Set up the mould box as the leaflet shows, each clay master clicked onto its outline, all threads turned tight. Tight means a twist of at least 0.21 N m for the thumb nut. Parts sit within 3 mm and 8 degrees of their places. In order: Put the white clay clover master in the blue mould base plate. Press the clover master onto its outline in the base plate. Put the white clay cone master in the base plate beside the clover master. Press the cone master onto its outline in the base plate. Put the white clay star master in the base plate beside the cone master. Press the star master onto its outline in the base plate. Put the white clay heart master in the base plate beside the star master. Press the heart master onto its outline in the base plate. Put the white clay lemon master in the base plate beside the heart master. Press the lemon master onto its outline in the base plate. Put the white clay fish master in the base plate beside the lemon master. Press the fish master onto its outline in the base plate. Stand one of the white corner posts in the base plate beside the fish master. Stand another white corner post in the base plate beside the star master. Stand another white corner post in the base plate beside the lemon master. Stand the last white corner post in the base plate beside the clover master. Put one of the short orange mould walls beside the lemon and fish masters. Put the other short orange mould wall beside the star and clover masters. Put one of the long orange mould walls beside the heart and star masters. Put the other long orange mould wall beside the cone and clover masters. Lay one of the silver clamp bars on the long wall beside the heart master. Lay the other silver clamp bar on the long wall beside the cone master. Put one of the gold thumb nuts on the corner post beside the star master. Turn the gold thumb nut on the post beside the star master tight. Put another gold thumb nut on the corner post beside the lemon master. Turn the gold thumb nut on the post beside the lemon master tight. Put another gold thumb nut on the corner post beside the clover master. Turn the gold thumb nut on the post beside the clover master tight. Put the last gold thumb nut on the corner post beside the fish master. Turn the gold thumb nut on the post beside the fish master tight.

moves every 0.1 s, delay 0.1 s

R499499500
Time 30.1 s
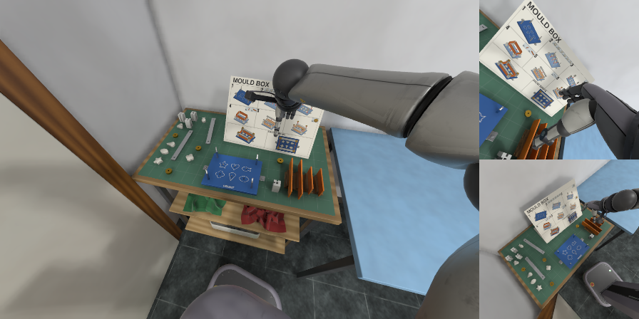C550 R532578351500600500542500591081t513490603i518589604m503590605r489590602e560524263 E526550

Rm500499500
Ri498500500m500484499r500491501
Ri496500500m500463488r500464495
Ri496500500m501452468r502446473
Ri497500500m502463463r502455456
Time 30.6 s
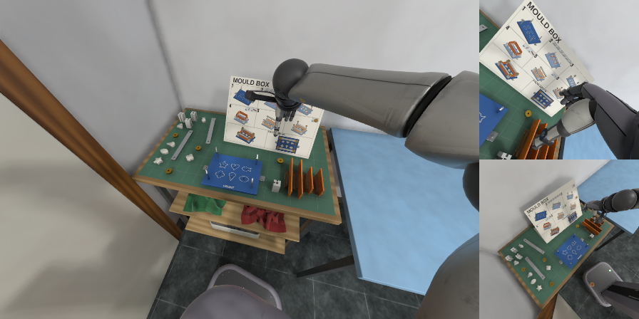C550 R532578351500600500542500591069t513490603i514589604m504554594r489556597e559524263 E526550

R500500499m502482472r502478459
Rr501496477
Rm500498494
Rm500500495r500500497
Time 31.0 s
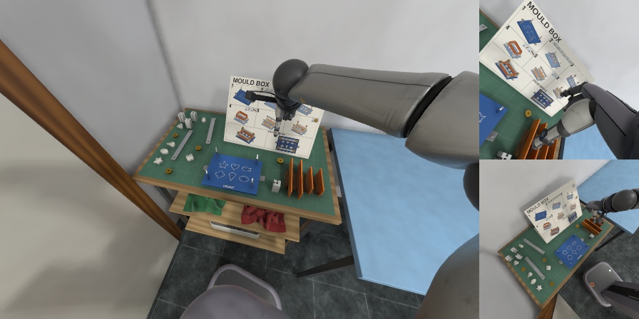C550 R533578351500600500542500591060t513489603i513589604m505536566r492534557e560524263 E526550

B499504503
B498516512
R497499500 B495531524
B492544534
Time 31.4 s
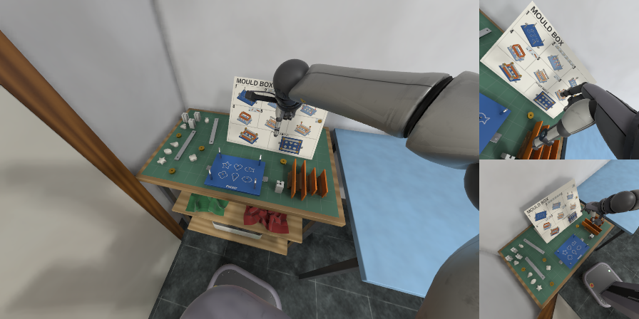C550 R532578351499600500542500591061t513489603i513589604m505537562r491534555e557524264 E526550

B490553541
B490557544
B490556544
B491550539
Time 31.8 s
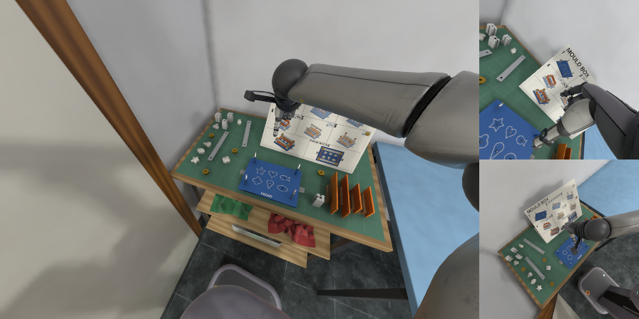C550 R533578351500600500542500591061t513489603i513589604m505537562r491534555e560524263 E526550

B492540532
B495527522
B498512510
hold
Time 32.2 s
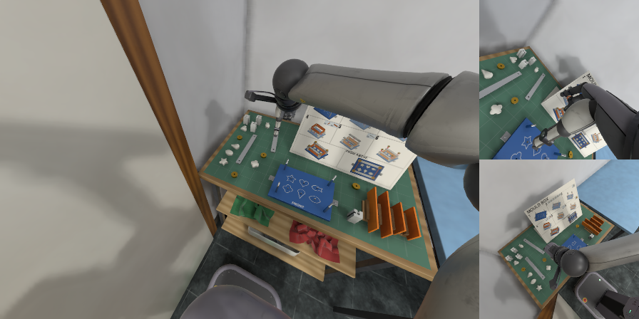C550 R533578351501600500542500591061t513489603i513589604m505537562r491534555e562524263 E526550

hold
hold
hold
hold
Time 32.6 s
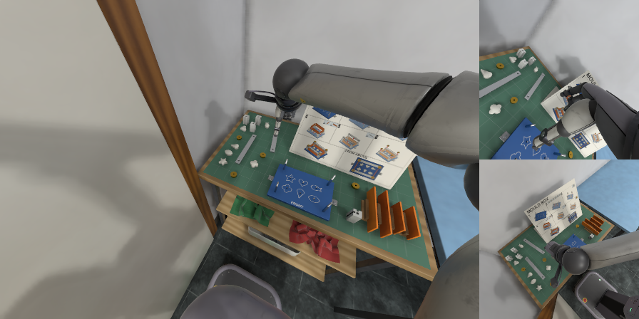C550 R532578351500600500542500591061t513489603i513589604m505537562r491534555e560524263 E526550

hold
hold
E499500
E484503
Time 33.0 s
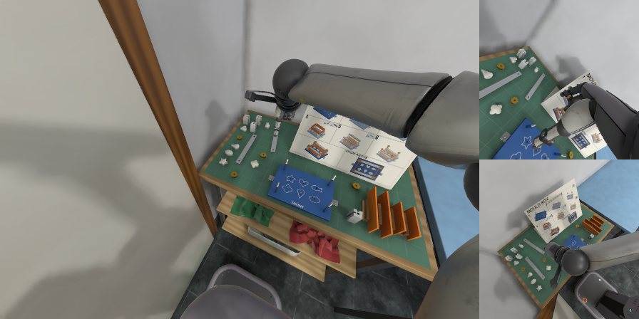C550 R532578351500600500542500591061t513489603i513589604m505537562r491534555e559524263 E526550

E456507
E427512
E411514
E416513
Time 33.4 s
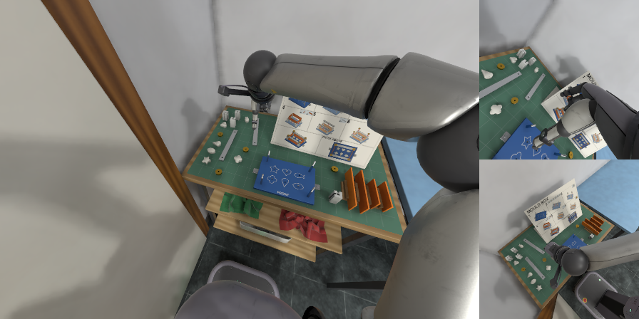C552 R502577355500600500519500598061t513489603i513589604m505537562r491534555e550523277 E512553

E442509
hold
hold
hold
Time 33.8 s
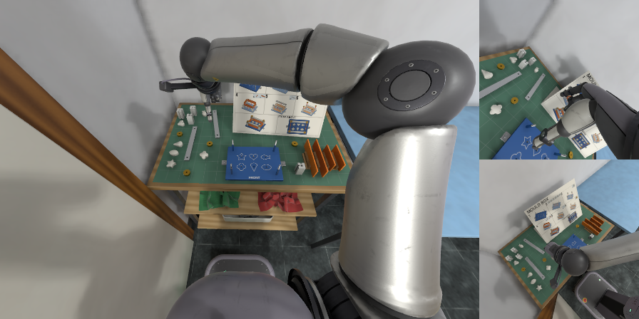C554 R478576353500600500499500600061t513489603i513589604m505537562r491534555e540522286 E500554

hold
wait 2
R494499500500493500500t500503501i500497501
R487499502500485500500t500511501i500489501
R478499504500474500500t500511501
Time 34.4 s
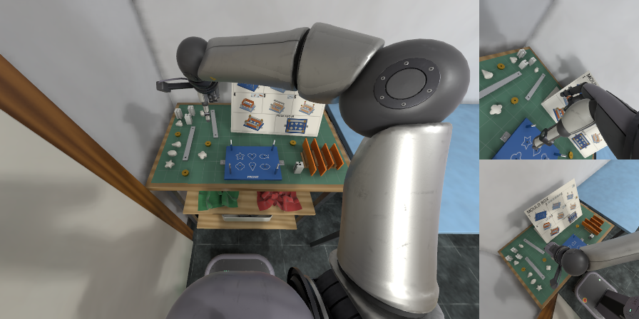C554 R476576353500600500496500600059t513491604i513587604m505537562r491534555e540523287 E500554

R471500506500466500500t500513500i500487500
R466500507500460500500t500511500i500488500
R465504507500458500500t500510500i500494500
R469520506500463500500t500503500
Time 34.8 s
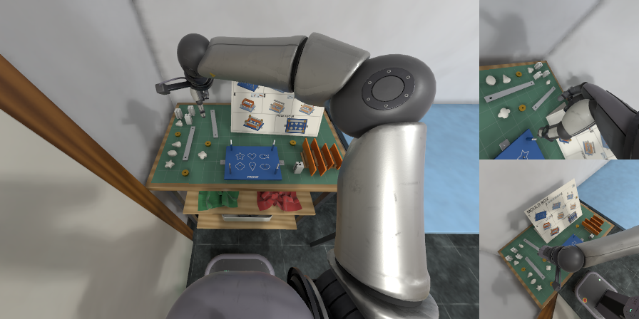C554 R468576355500600499461501592035t513506605i513571605m505537562r491534555e539531293 E500554

R475540505501470501500t501516498i501485498m500500499r500500499
R484557503501481501500t500502500i500497500m500500501r501500500
R491567501t501518497i501481497m500500499r500500499e499527514
R497572499t499495501i499506501m500500501r500500501e498523511
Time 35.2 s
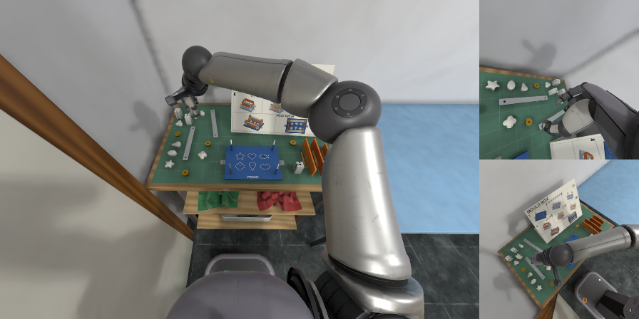C554 R460589357500600500435500576021t513516604i514563605m505537562r492534555e539541299 E500554

R499574498
R500574498t499490501
R500571498
R500563499
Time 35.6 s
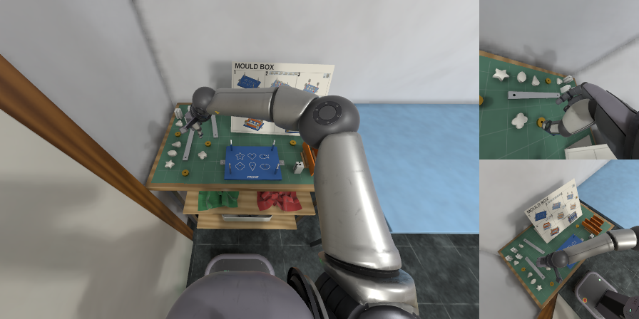C554 R460612357500600500433500574027t512512605i513567606m505537563r492534556e537549302 E500554

R500552499
R499537499
R500524499
R500514499
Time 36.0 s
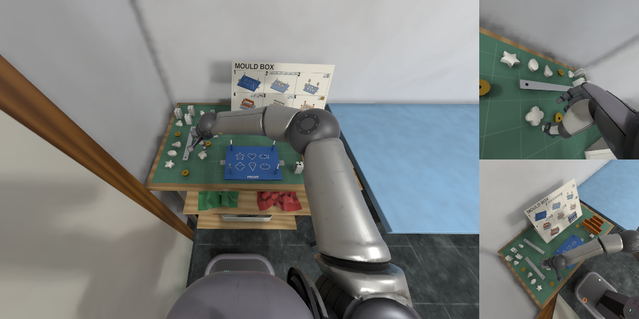C554 R460628357500600500433500574029t512511604i513567606m505537563r492534556e535555304 E500554

R500508499
hold
R499502499
hold
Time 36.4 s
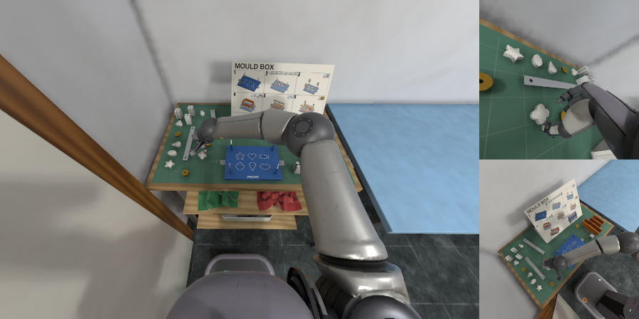C554 R460631357500600500433500574029t512511604i513567606m505537563r492534556e534556304 E500554

hold
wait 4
R500498498
hold
hold
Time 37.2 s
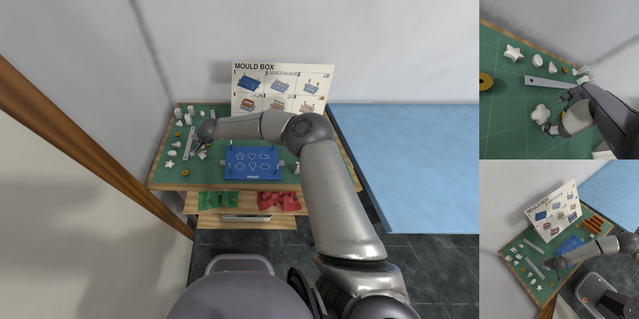C554 R460631357500600500433500574029t512511604i513567606m505537563r492534556e534556304 E500554

hold
hold
R499508498
R499515497t500506500i500496500
R499519497i500495500
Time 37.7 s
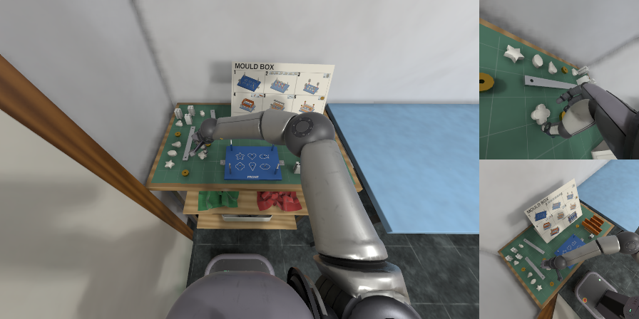C554 R460632356500600500433500574029t512511604i513567606m505537563r492534556e534557304 E500554

R499517498500500499500t500506500i500495500
R500512498t500505500i500494500
Rt500504500i500494500
R500503499t500504500i500494500
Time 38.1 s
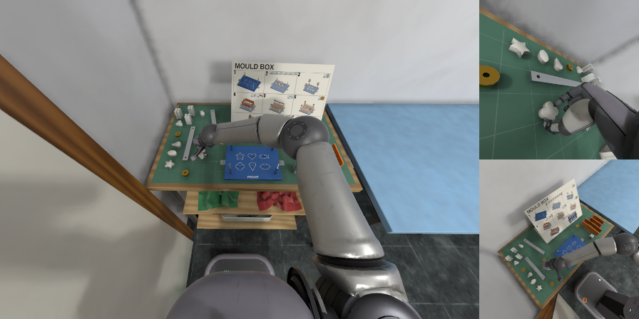C554 R460637356500600500433500574020t512517605i513562606m505537563r492534556e533559305 E500554

Rt500504500i500494500
Ri500496499m500500499
Rt501507498i501492497m500500498r500500498
Rt501512497i502488496m500500497
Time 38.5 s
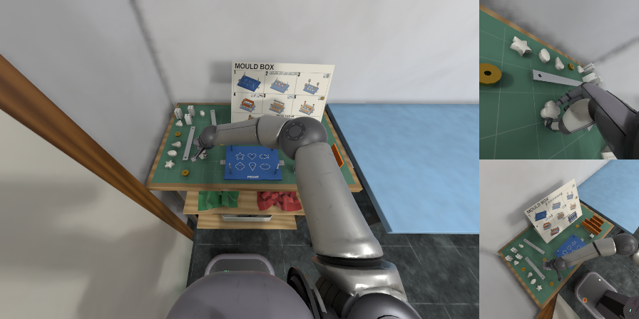C554 R460638356501600500433500574015t512519605i513558605m505537562r492534556e533559305 E500554

Rt501512497i502488497r500500497
R500497499t501513497i502487497m500500497
R502489498t501513497m500500497r500500498
R508480496t500507499i500493499r500500498
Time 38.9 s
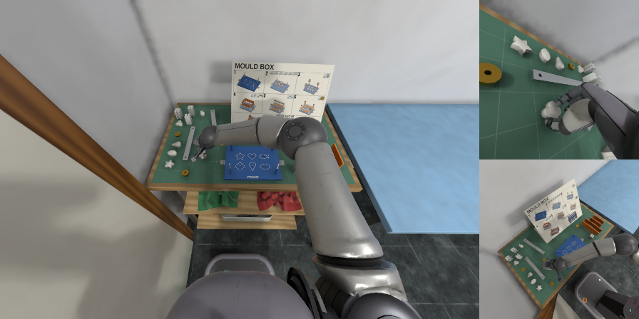C554 R460638356501600500433501574013t513520604i514556605m505537559r492534553e533559305 E500554

R524476490500499500500i500494499m500500497r500500498e525473495
R542477484r500500498e539467492
R556484478500498500500t501507498m500500497r500500498e550467489
R563490475500498500500t501508498i501492498r500500498e555471486
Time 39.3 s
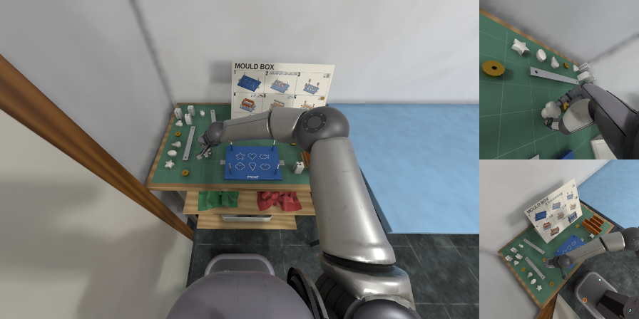C554 R470630352501600500432500574014t512520604i513557605m505537555r492534550e543550303 E500554

R564496474499498500500t501510498i501491498r500501498
R563498474499498500500t501511498i501489497m500501498
R557501476499498500500t502513497i502487496r500501499
R549502479t502514496i502486495r500501499
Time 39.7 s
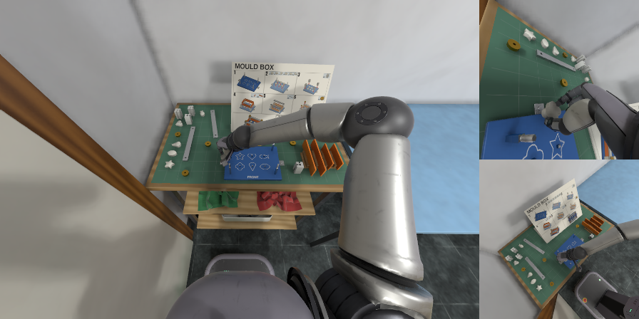C554 R490630345500600500431500572013t513521604i513556605m505538553r492535548e560544298 E500554

R536503484500498499500t502516495i503484495
R523504490i502485495r500501499
R513504494
R507503497
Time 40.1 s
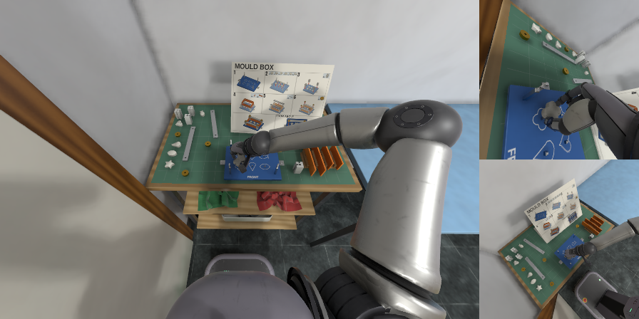C554 R500631341501600500430500571013t513521604i513556605m505538553r492536547e568543294 E500554

R504502498
hold
hold
R500500499
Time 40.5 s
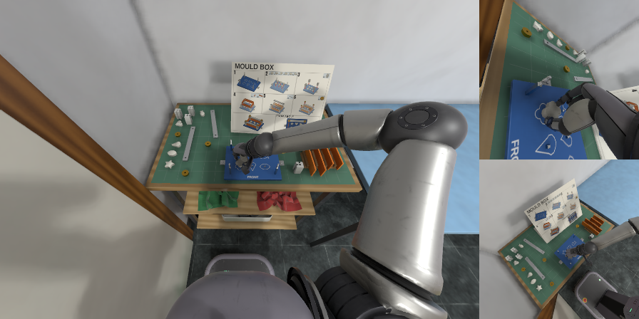C554 R501632341501600500430501571013t513521604i513556605m505538553r492536547e569543294 E500554

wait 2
R499501497500500501500
R498502496500499502500
R498504496
R498506498
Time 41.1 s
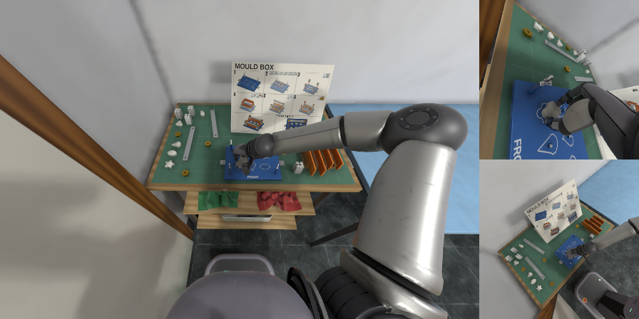C554 R501632340500600500429500571013t513521604i513556605m505538553r492536547e570544294 E500554

R498507499
R499506500
R499504499
hold
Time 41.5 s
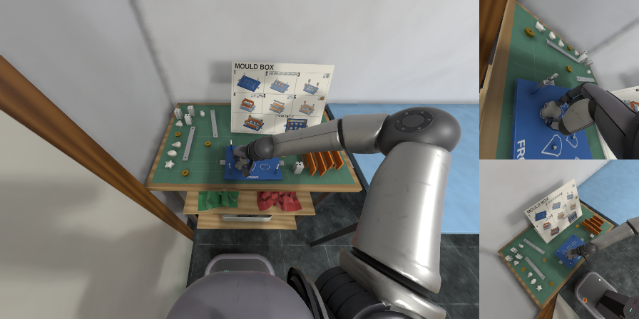C554 R501635340499600500429499570013t513521604i513556605m505538553r492536547e570546295 E500554

R499501499
hold
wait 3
Rt500515496
hold
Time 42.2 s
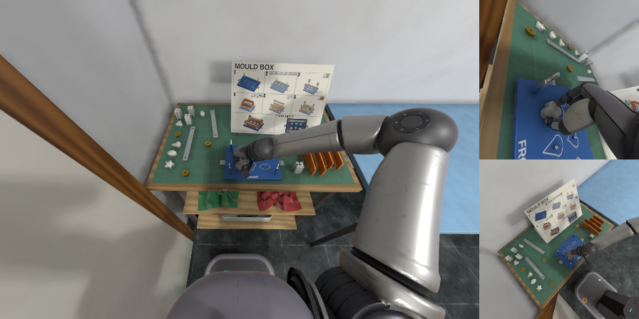C554 R501635340499600500429499570013t513521604i513556605m505538553r492536547e570546295 E500554

hold
Rt500508498i501492498
Rt501500500i500500501
Rt501499500i500502500
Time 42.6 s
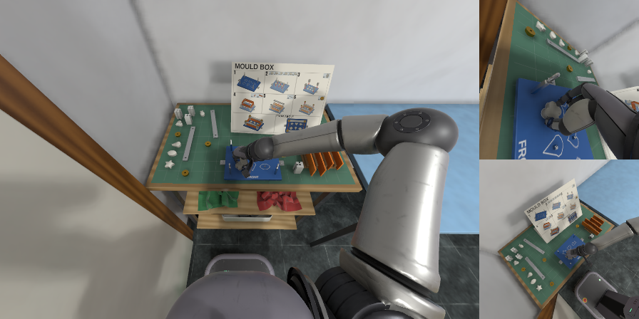C554 R501635340499600500429499570014t512521604i513557605m505538553r492536547e570546295 E500554

Rt501497500i500502500
R499501500t500496500i500503499
Rt500494500i500506500m500499502r500499502
Rt500496500m500499506r500499504
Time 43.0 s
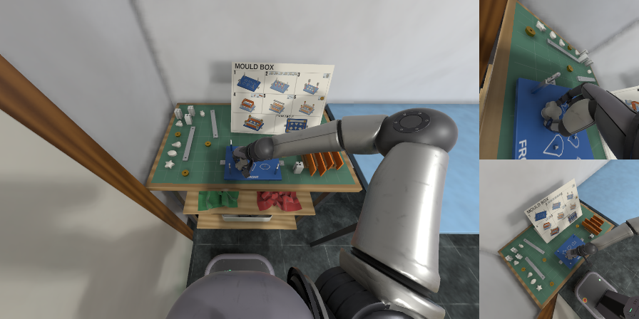C554 R501635340499600500429500570018t513517604i513559605m505538553r492536547e570546295 E500554

Rm500498506r500498505
R499499499m500499506r500499505
Rm500500504r500499504
Rm500501503r500500503
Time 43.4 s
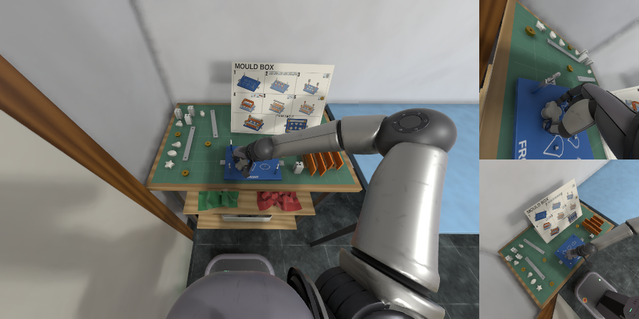C554 R501635340499600500429500570023t513514604i513564605m505536560r492534553e570547295 E500554

Rm500501502r500500502
R499494500500500501500
R498486501501500502500
R494483504505500505500
R489485508511500509500
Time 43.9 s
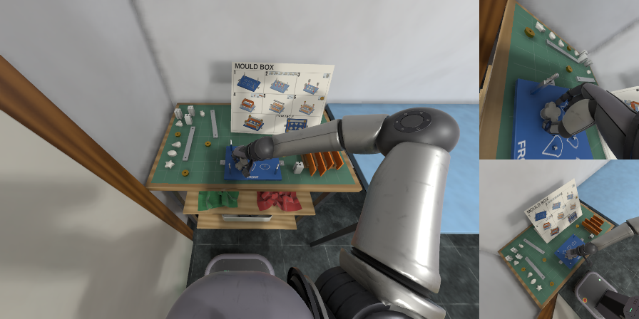C554 R500633340498600500429498570024t513514604i513564605m505537562r492534555e571545294 E500554

R488493510513500511500
R491501510511500510500
R494508507507500507500
R497512504
